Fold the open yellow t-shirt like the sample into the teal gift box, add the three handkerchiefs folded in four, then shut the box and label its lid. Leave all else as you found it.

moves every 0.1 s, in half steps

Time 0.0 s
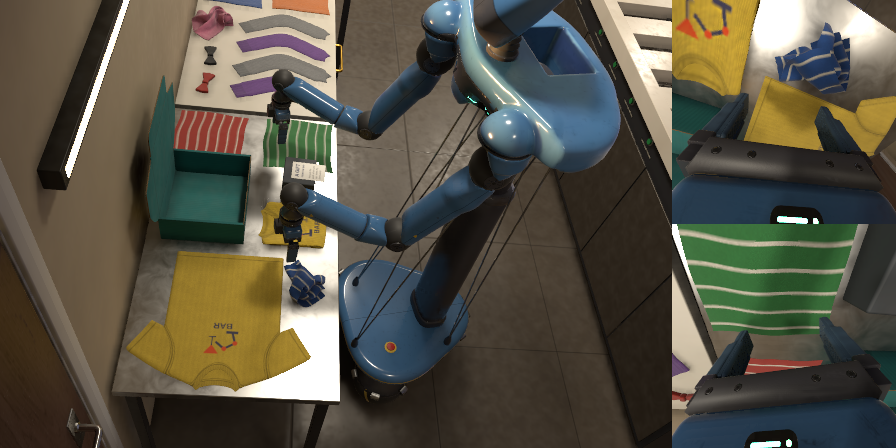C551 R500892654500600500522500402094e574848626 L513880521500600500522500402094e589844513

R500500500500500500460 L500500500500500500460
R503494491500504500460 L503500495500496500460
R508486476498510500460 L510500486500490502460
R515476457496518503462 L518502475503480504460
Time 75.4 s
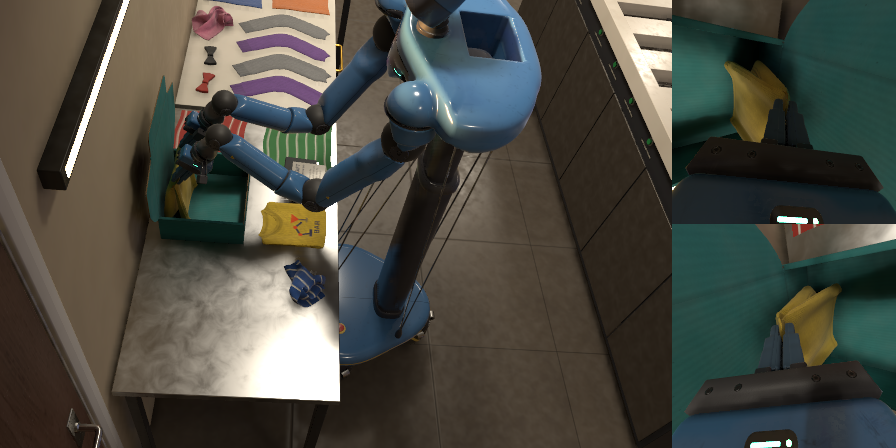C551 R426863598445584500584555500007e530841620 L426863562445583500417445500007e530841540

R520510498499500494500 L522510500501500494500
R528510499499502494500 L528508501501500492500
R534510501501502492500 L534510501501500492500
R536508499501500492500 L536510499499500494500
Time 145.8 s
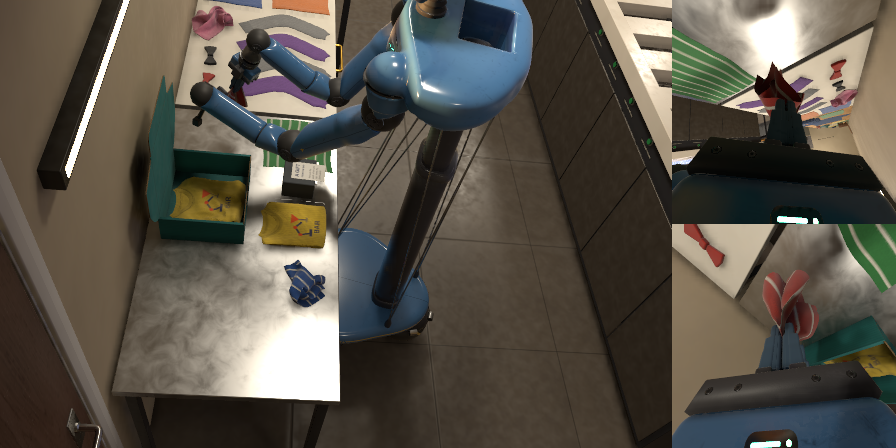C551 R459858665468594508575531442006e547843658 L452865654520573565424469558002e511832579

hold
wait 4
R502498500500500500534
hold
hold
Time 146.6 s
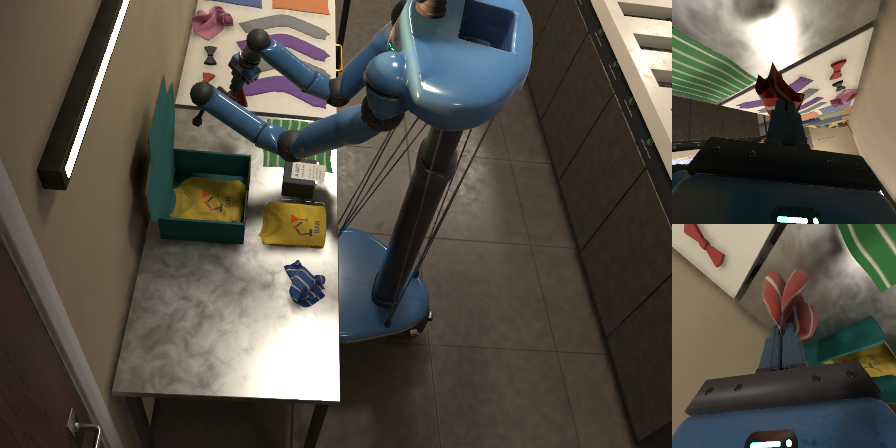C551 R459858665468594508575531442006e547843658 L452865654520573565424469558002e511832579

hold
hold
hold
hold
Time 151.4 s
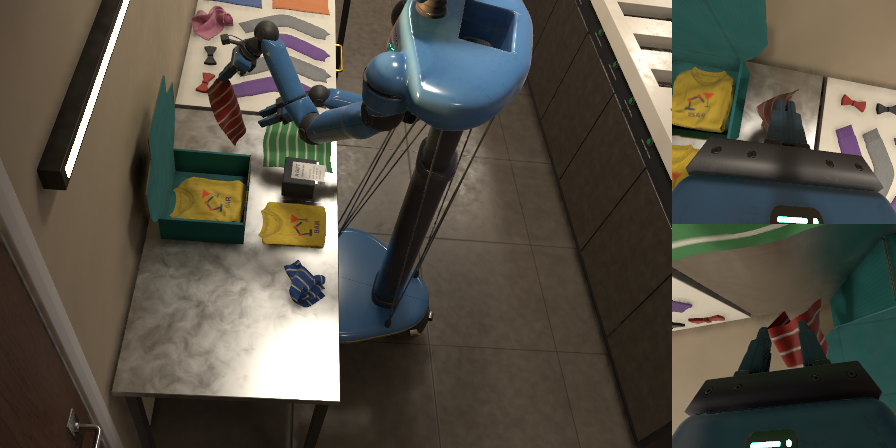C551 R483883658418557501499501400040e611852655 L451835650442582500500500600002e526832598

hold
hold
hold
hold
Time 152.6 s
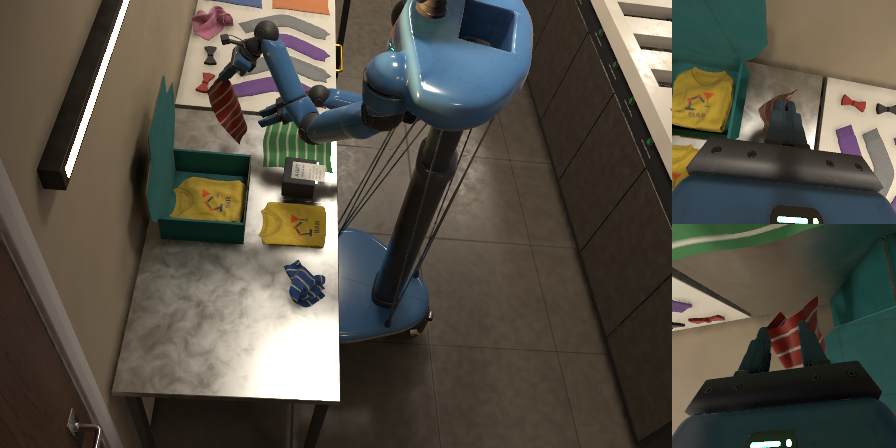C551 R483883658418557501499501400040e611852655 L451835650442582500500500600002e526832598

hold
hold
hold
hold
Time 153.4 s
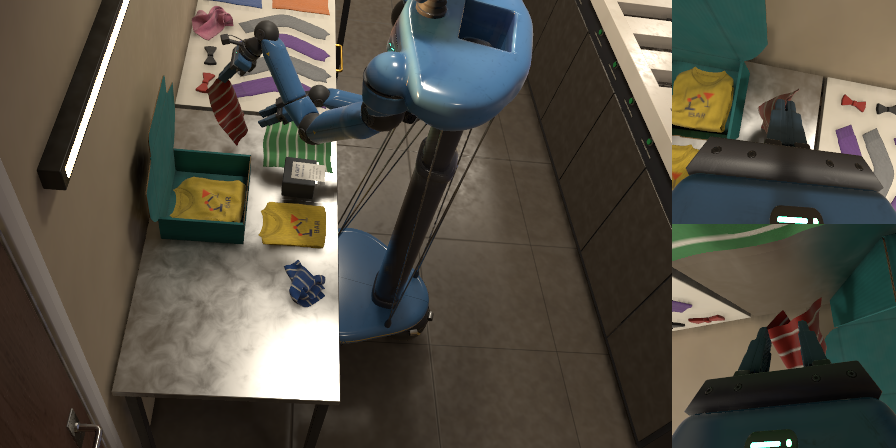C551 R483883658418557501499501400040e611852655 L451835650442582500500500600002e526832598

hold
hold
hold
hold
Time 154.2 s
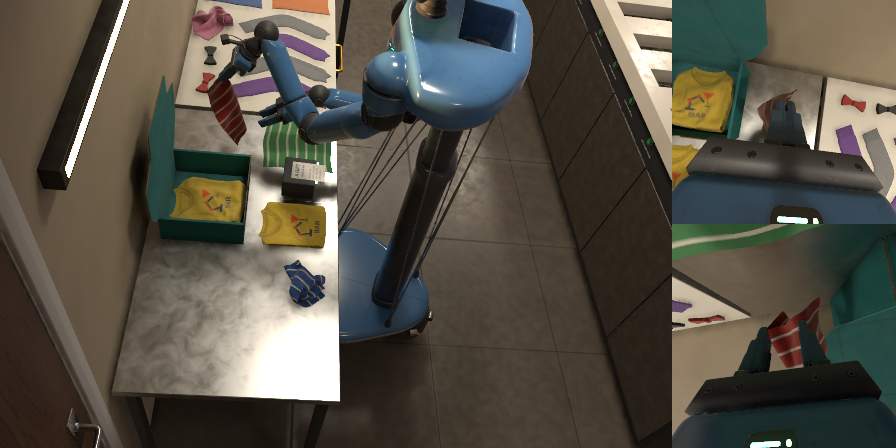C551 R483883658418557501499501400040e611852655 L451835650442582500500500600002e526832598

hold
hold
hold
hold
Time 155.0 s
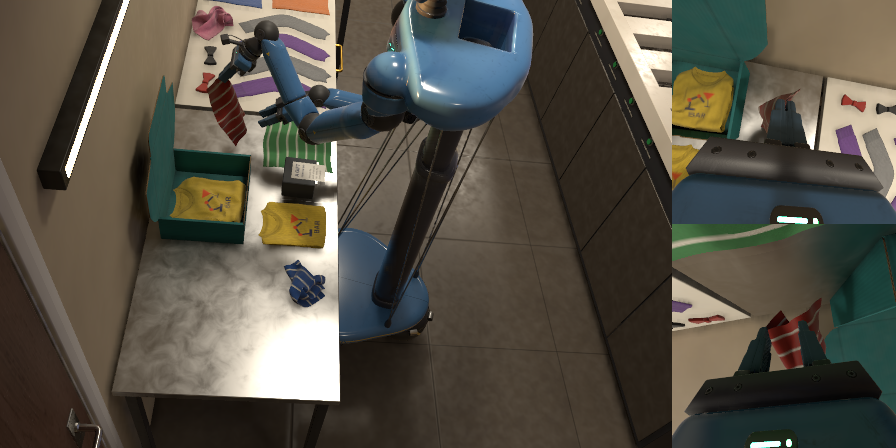C551 R483883658418557501499501400040e611852655 L451835650442582500500500600002e526832598

hold
hold
hold
hold
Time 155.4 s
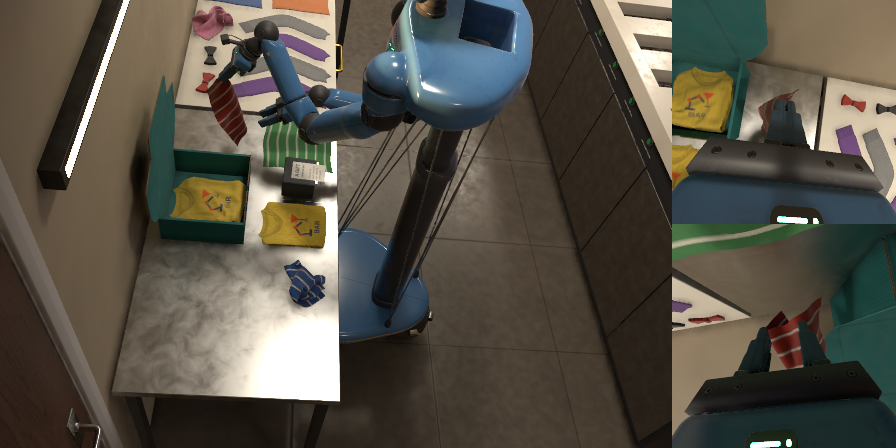C551 R483883658418557501499501400040e611852655 L451835650442582500500500600002e526832598

hold
hold
hold
hold
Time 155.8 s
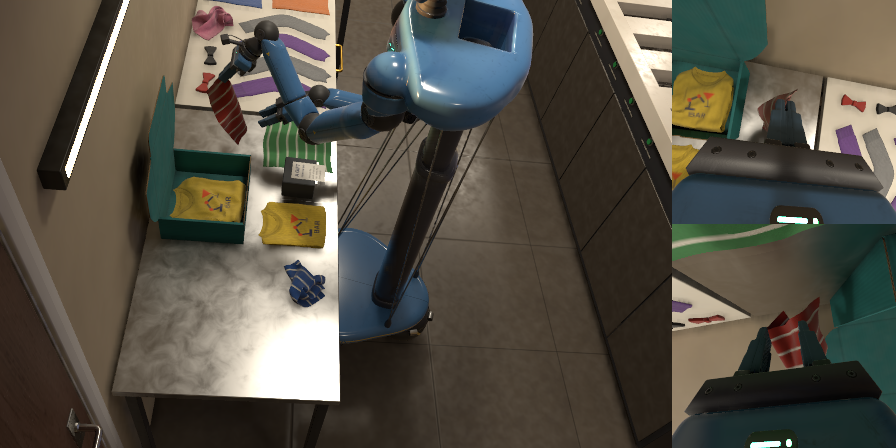C551 R483883658418557501499501400040e611852655 L451835650442582500500500600002e526832598

hold
hold
hold
R497498505498496502500 L498494498
R495496507499490504500 L496486499500502500500
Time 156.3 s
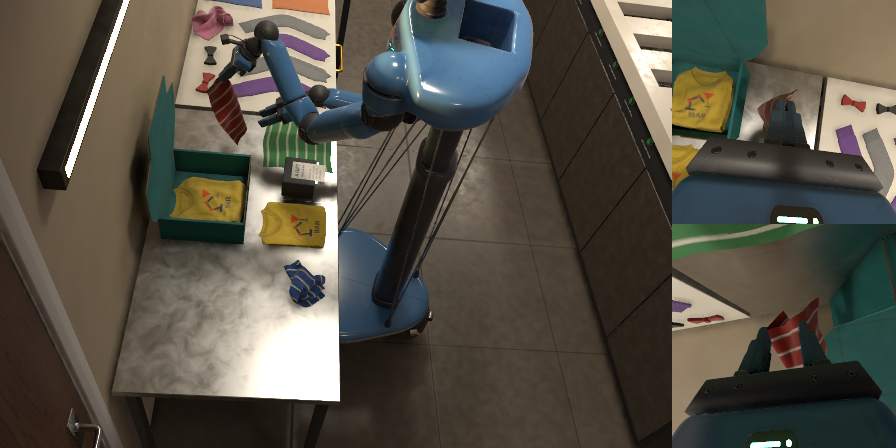C551 R483883658418557499501500400040e611852655 L451835650442582500500500600002e526831599

R492494511499484506500 L495478497500506500500
R488492514497480509500 L493474497500508500500
R488490514498480510500 L493474497500508500500
R488492514500480510500 L493474497500508500500
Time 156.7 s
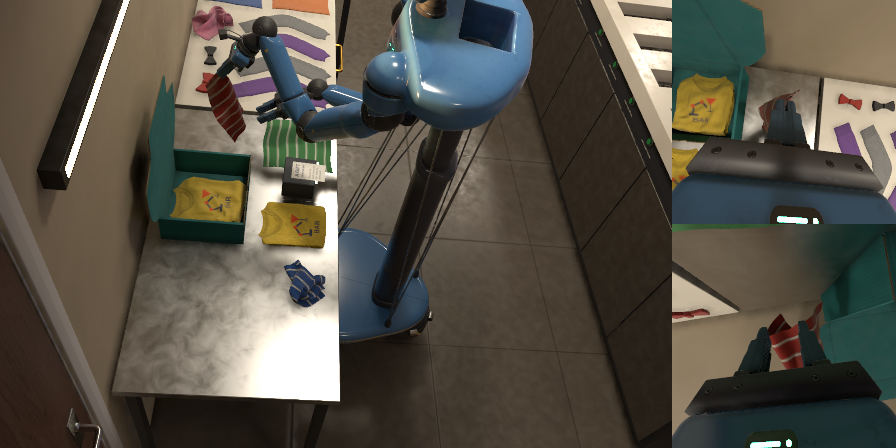C551 R481881661415551487514499401040e609853652 L449830650442582503506500600002e524830599

R486492512500480510500 L493474497500508500500
R485492510498480510500 L494476499500508500500
R485492508498478510500 L494480499500508500500
R483494509498478512500 L493480497500506500500
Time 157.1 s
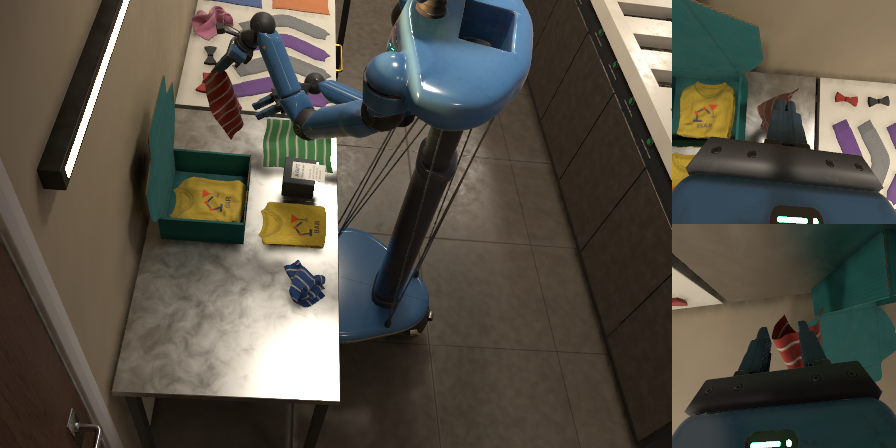C551 R477879663414544473530499405040e602854651 L448825649443582507512500599002e522828599

R483494507496480513500 L493482497500506500500
R483494505496482511500 L493484497500506500500
R483494505494484513500 L494486499500506500500
R483494505492484513500 L494484499500506500500
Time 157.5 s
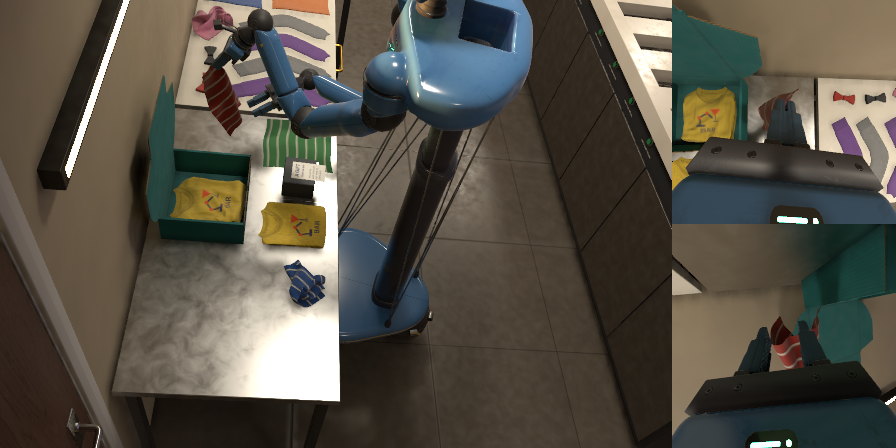C551 R473878665415535459543500410040e595855654 L446821649443582509516500599002e520827600

R480494503490484514500 L493484497500506500500
R478494503490484514500 L495486497500504500500
R478494503492482513500 L496488499500504500500
R478494503492482513500 L494488499500506500500
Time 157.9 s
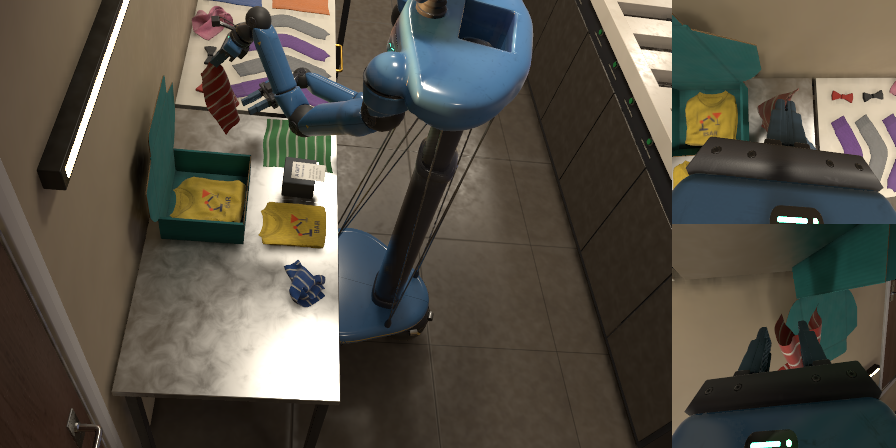C551 R469877666419522447555499416040e586855658 L445818648443582511520500598002e518825600

R478496501492484513500 L493490497500506500500
R478496501492484513500 L495490497500504500500
R476494500492484513500 L498490498500504500500
R476494500492484511500 L496492499500506500500
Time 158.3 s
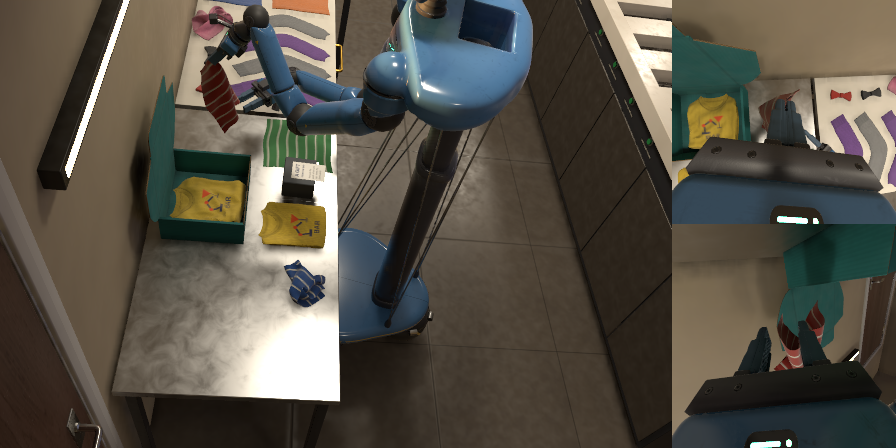C551 R463876666424510436565500424040e576853664 L444816648444582513523500597002e517824600

R482496499493486509500 L496494499
R486496500495490507500 L498496498500502500500
L500498500500502500500
hold
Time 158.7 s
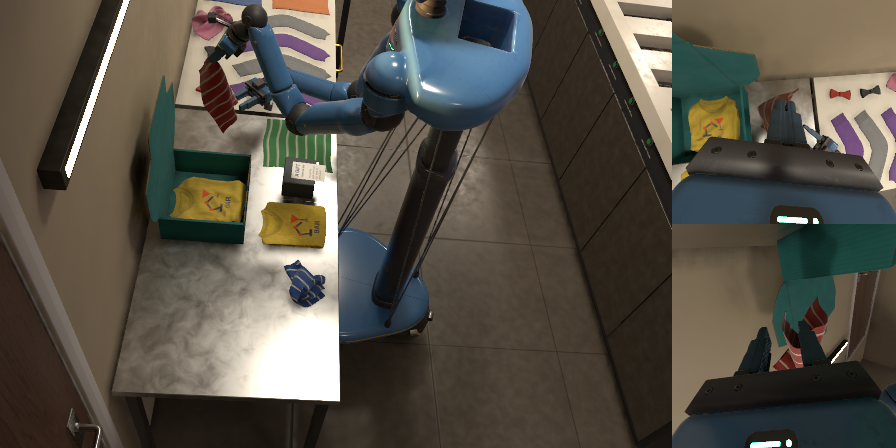C551 R460875666429504430570500429040e568851669 L443815648444582515526500597002e516824599

R502500498500500500500
hold
hold
hold
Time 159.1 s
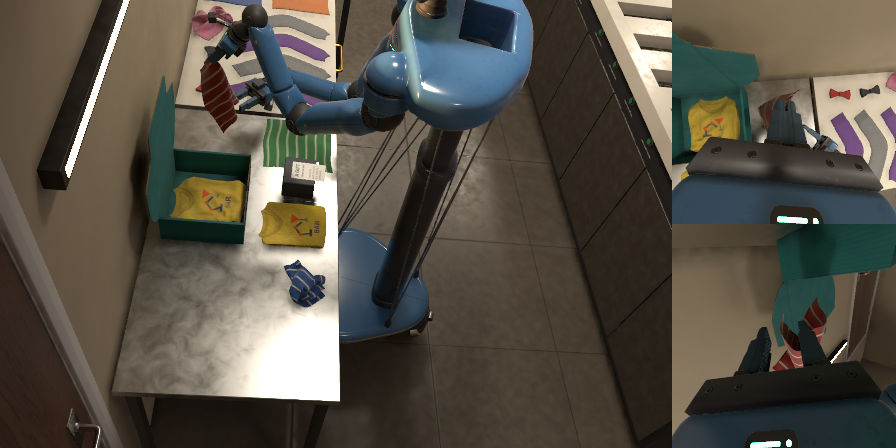C551 R460875666429503430570500429040e569851669 L443815648444582515526500597002e516824599

hold
hold
hold
hold
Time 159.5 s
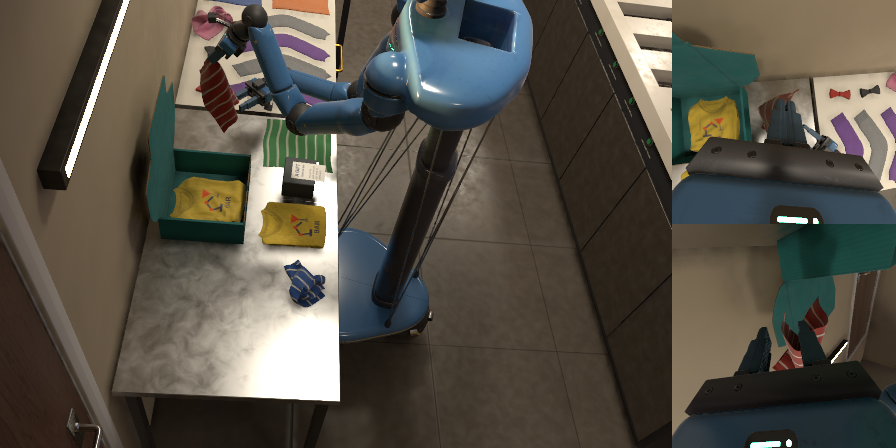C551 R460875666429504430570500429040e569851669 L443815648444582515526500597002e516824599

hold
hold
hold
hold
hold
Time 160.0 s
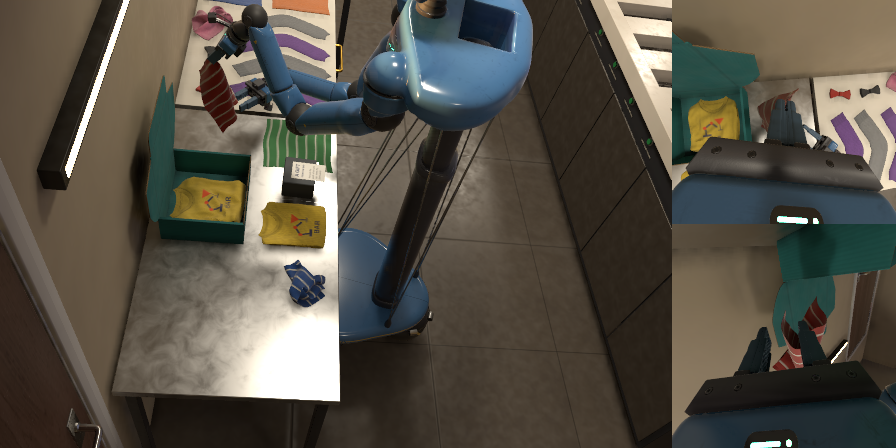C551 R460875666429504430570500429040e569851669 L443815648444582515526500597002e516824599

R497498496500500500491
R493498493
R488498488
R485500484
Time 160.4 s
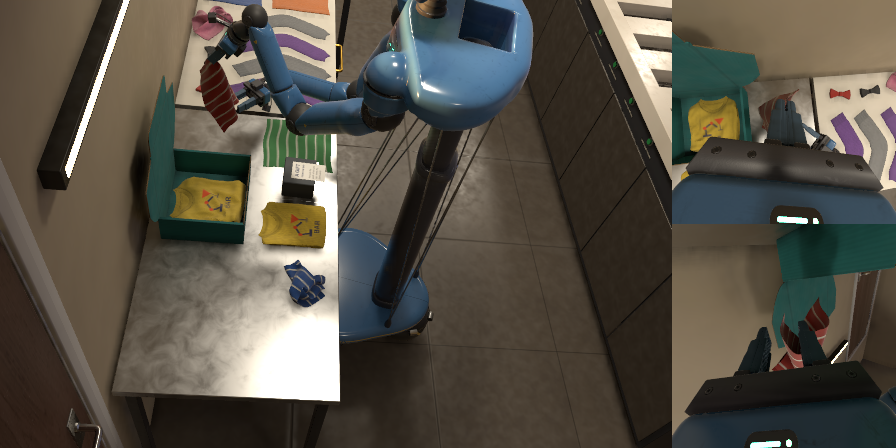C551 R458875664429504430570500429035e568851668 L443815648444582515526500597002e516824599

R483500482
R483498482500500502500
R483498484
R483498484
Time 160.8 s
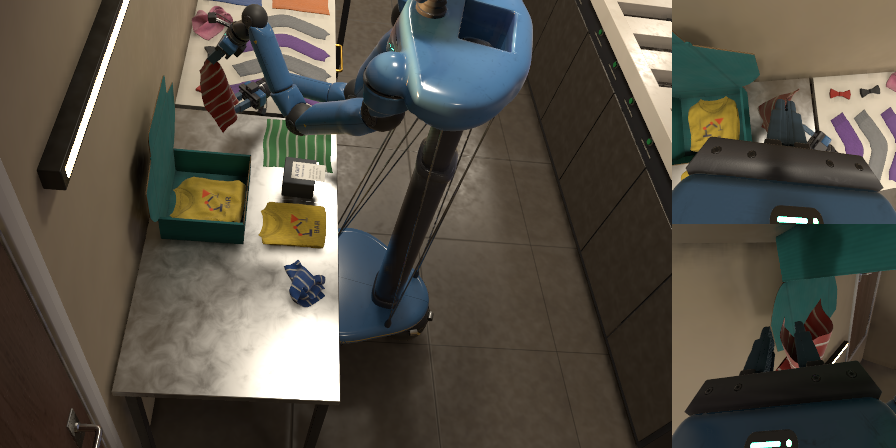C551 R454875660429503430570501429031e565850668 L443815648444582515526500597002e516824599

R483498484498500500500
R485500482
R485500482
R483498484
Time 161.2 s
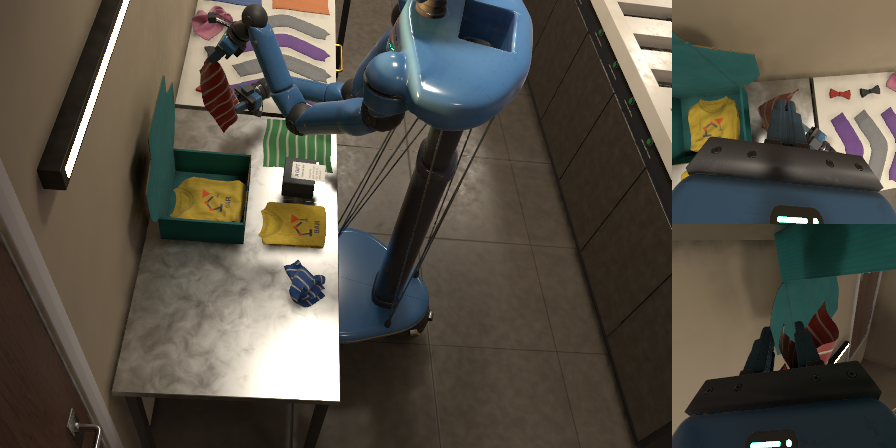C551 R451875656429502430570500429031e563850668 L443815648444582515526500597002e516824599

R483498482
R485498484
R488498488
R491500491
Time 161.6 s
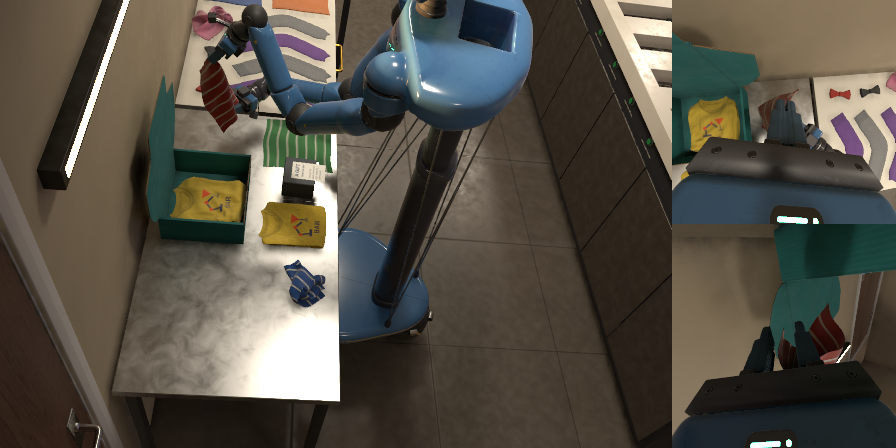C551 R448875653429502430570500429031e561849667 L443815648444582515526500597002e516824599

R495500495
hold
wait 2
R500498500500500502491
hold
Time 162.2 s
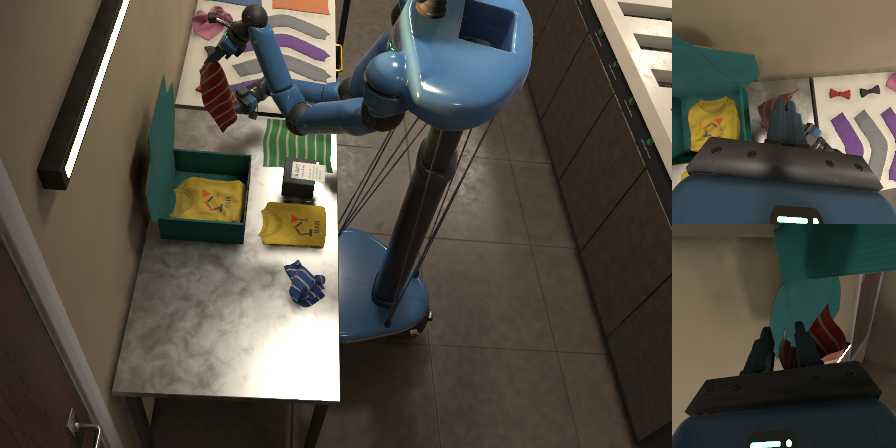C551 R447875653429502430570501429031e560849667 L443815648444582515526500597002e516824599

hold
R502500500500500500491
hold
R500500500500500500494
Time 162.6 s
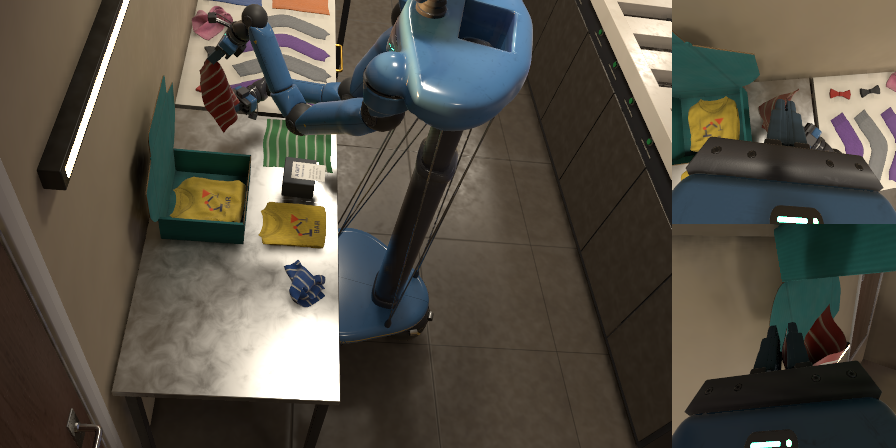C551 R447875653429502430570501429014e560849667 L443815648444582515526500597002e516824599

hold
R500498500500500500497
hold
R502500500
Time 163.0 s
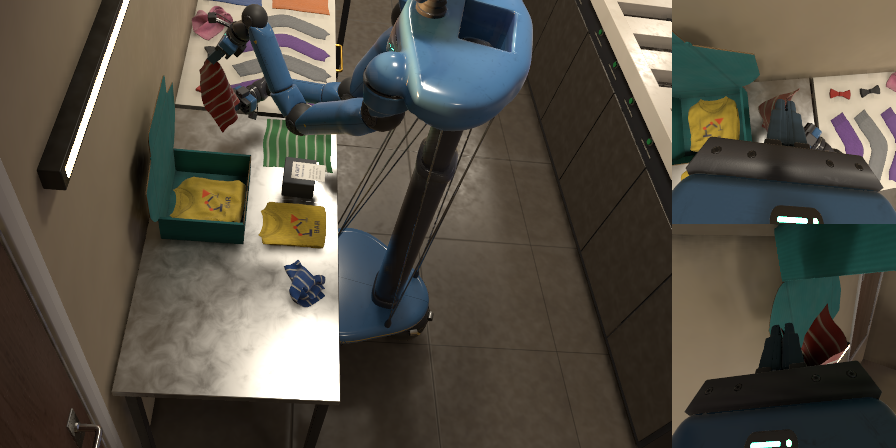C551 R447875653429502430570501429006e560849667 L443815648444582515526500597002e516824599

hold
hold
hold
hold
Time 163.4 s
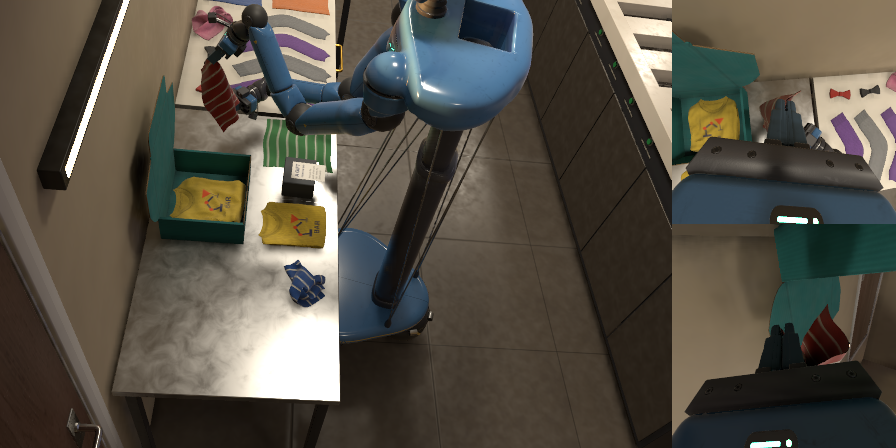C551 R447875653429502430570501429006e560849667 L443815648444582515526500597002e516824599

hold
hold
hold
hold
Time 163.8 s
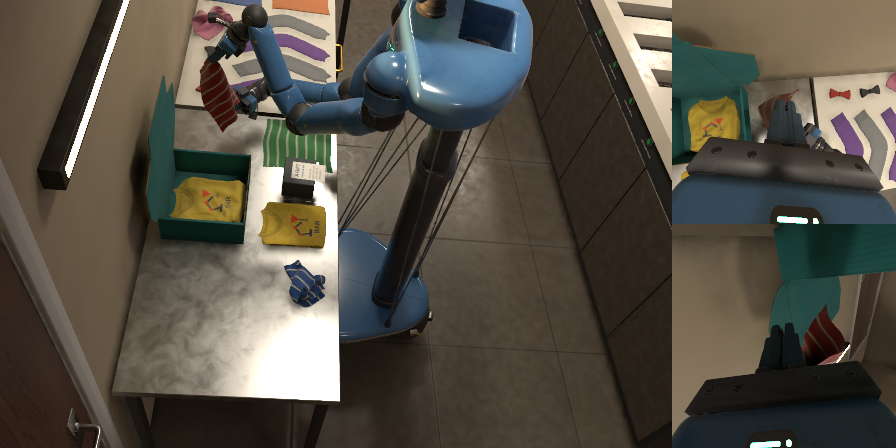C551 R447875653429502430570501429006e560849667 L443815648444582515526500597002e516824599

hold
hold
hold
hold
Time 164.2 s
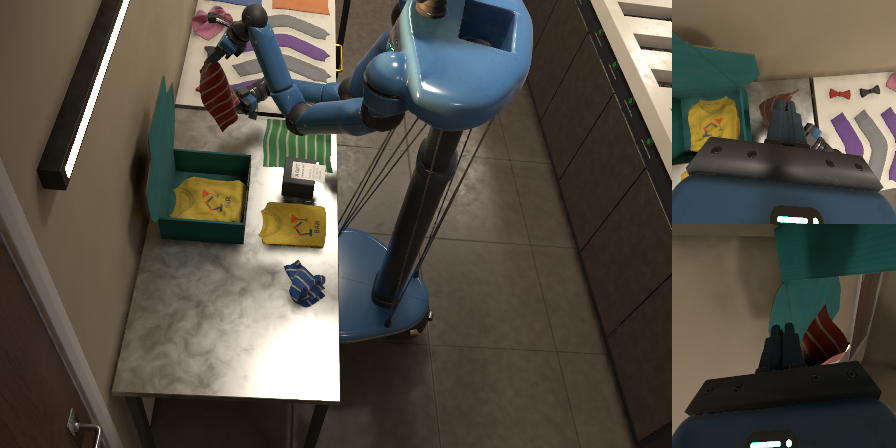C551 R447875653429502430570501429006e560849667 L443815648444582515526500597002e516824599

hold
hold
hold
R505494503505502503500 L499500496500498500500
R509488507511504508500 L501502492500496500500
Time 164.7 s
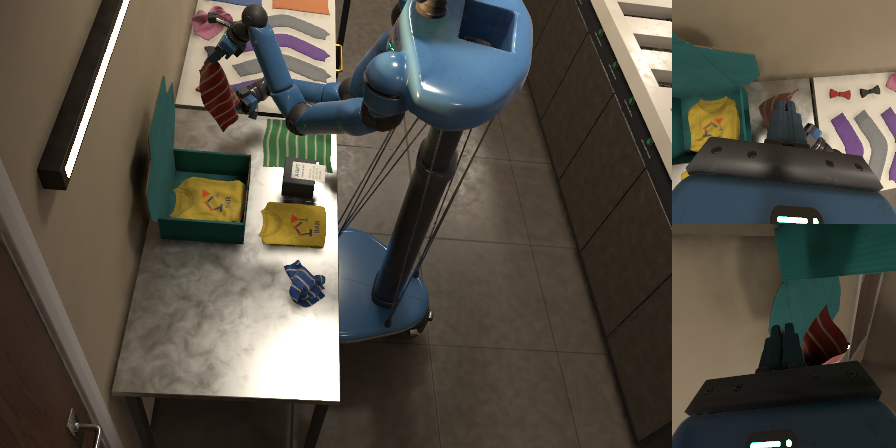C551 R448874653429502430570503429006e561849667 L443815647444582515525500597002e516824599

R514484510518506513500 L500504486500494500500
R516480514523508519500 L501504484500492500500
R516476514525508520500 L501506482500492500500
R516474514527508520500 L501508484500492500500
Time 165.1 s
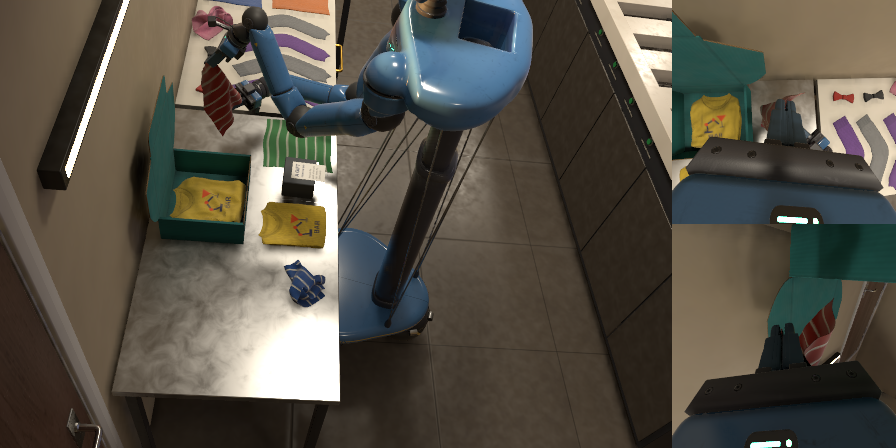C551 R451870656425504434564523427006e568851665 L443816644444582512520500598002e517825598

R516476512527510520500 L500508484500492500500
R514476512526510522500 L500508484500492500500
R512474512526508522500 L501508484500492500500
R512474512525508520500 L501508484500492500500
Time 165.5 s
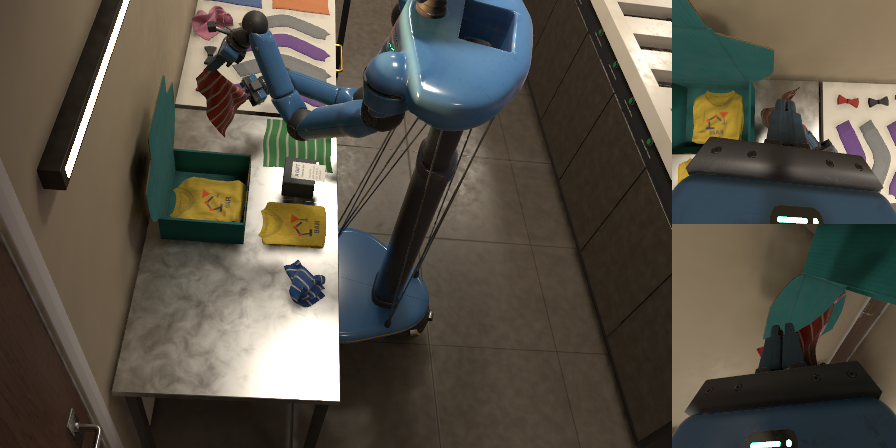C551 R454865659420504441554548431006e574853663 L443818641443582508514500599002e517827597

R510474511525508520500 L500510484500490500500
R509472509527508518500 L500510484500490500500
R507472509529510516500 L501508482498490502500
R507472509528510514500 L501508482498488502500
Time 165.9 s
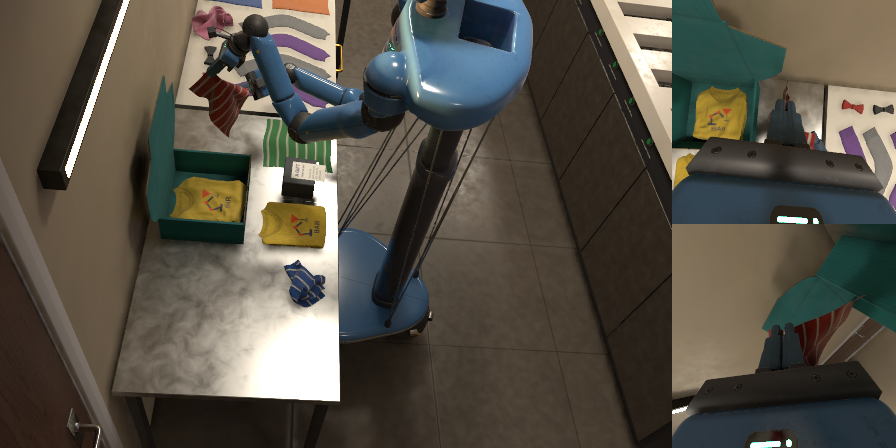C551 R456859661415505447541568440006e579854661 L443820637442581504507500600002e518829595

R507472507528510514500 L503510483500488502500
R507474507530510511500 L503512483500488502500
R505472509530510511500 L503512483500488502500
R505470509530510511500 L503510483500488502500
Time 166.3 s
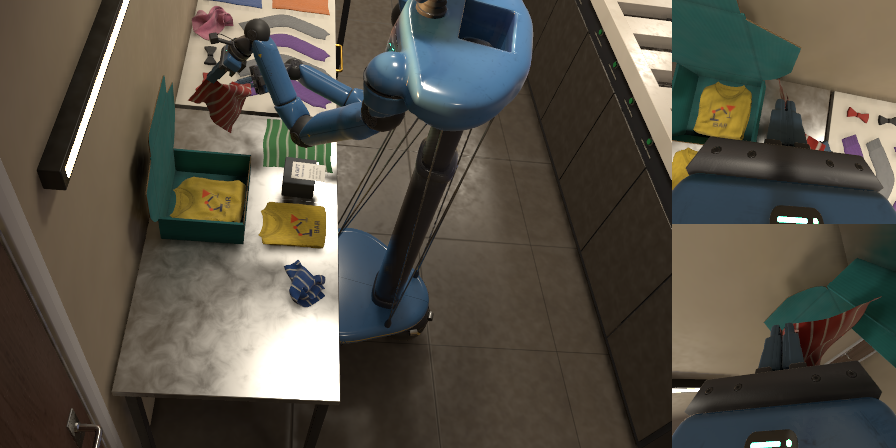C551 R457853663411508455530584454006e583854659 L444823633441581499498500600002e520831594

R505470507530510511500 L506512485498488502500
R503470508530510513500 L506512485498488502500
R503470508530510513500 L506512485501488504500
R503470506530510511500 L505512483501488504500
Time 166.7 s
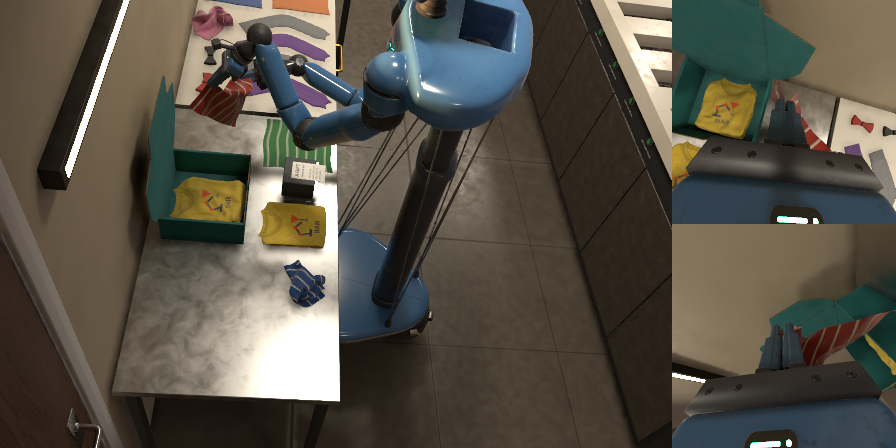C551 R458846665407509464519595474006e586855657 L445826630439579493488500599002e523833593

R501476504524508508500 L506510487500490502500
R500482502517506505500 L505506491500492500500
R500490502509502505500 L501504496
R500498500502500502500 L500502498
